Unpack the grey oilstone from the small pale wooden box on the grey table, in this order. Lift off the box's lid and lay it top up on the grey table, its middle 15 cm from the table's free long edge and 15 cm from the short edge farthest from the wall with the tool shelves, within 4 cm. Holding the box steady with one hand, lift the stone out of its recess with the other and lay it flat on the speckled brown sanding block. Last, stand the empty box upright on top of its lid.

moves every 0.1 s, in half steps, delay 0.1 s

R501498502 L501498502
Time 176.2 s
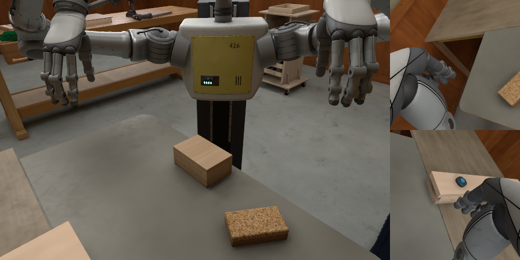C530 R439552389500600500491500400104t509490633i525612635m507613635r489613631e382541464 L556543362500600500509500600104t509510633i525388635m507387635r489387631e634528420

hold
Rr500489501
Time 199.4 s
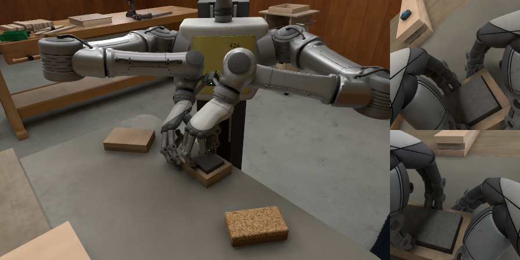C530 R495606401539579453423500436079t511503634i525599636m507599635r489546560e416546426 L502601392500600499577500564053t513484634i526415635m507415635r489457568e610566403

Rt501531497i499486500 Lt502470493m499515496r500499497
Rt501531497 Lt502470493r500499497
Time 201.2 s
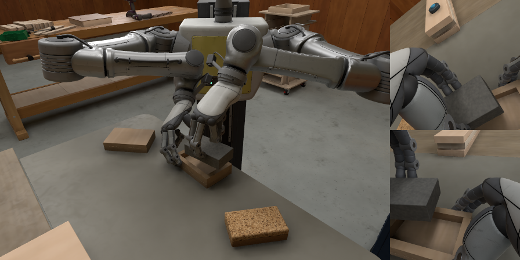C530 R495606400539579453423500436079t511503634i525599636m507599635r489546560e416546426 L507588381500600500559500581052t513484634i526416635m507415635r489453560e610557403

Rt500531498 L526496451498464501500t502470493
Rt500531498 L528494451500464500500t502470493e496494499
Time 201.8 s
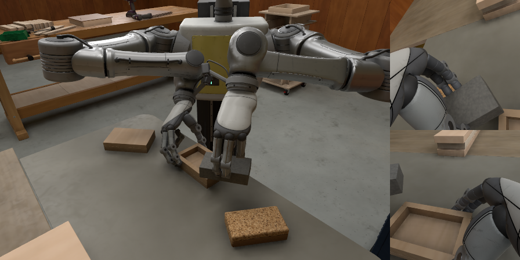C530 R495606401539579453423500436079t511503634i525599636m507599635r489546560e416546426 L515587365500600500522500598052t513484634i526416635m507415635r489453560e609555403

Rt500531498 L526494451500464500500t502470493
Rt500531498 L526496451497464499500t502470493
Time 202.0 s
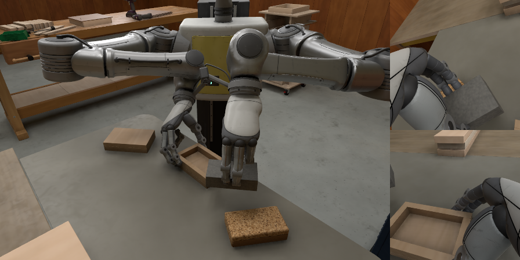C530 R495606400539579453423500436079t511503634i525599636m507599635r489546560e416546426 L518587359499600500509500600052t513484634i526416635m507415635r489453560e607555402

Rt500531498 L526496451497466499500t502470493
Rt500531498 L528502451499472498500t502470493
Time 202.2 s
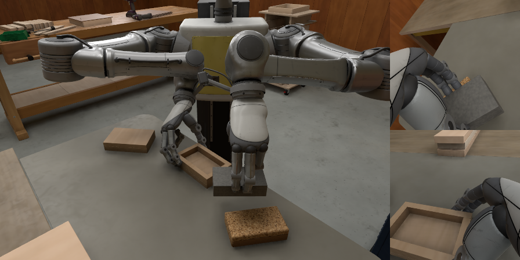C530 R495606400539579453423500436079t511503634i525599636m507599635r489546560e416546426 L521587354500600500496500600052t513484634i526416635m507415635r489453560e606554402

Rt500531498 L528508451500480500500t502470493
Rt499531498 L525512456498488501500t502470493
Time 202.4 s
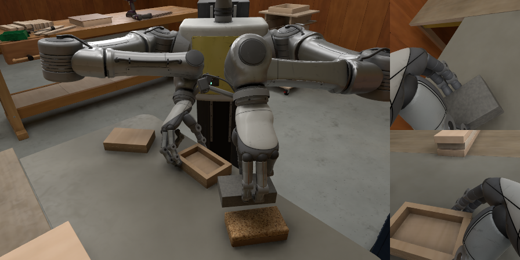C530 R495606400539579453423500436079t511503634i525599636m507599635r489546560e416546426 L524588348500600500488500599052t513484634i526416635m507415635r489453560e605555402

Rt499531498 L520514464t501470493
Rt499531498 L512508479t501470493
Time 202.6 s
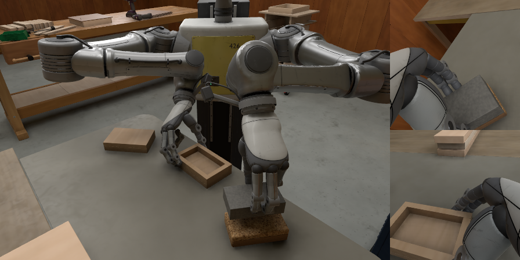C530 R495606400539579453423500436079t511503634i525599636m507599635r489546560e416546426 L526590344500600500486500599052t513484634i526416635m507415635r489453560e605556402

Rt499531498 L506500492t501470493
Rt499531498 Lt501470493
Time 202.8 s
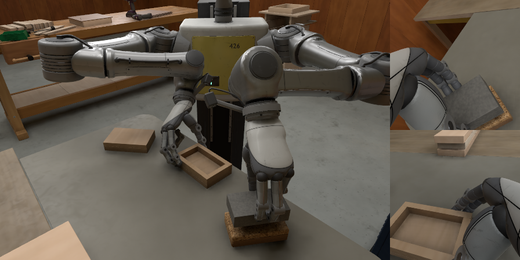C530 R495606400539579453423500436079t511503634i525599636m507599635r489546560e416546426 L526591342500600500486500599052t513484634i526416635m507415635r489453560e605557402

Rt499531497 Lt501470493
Rt499531497 Lt501470493
Rt499531498 L501504502t501470493
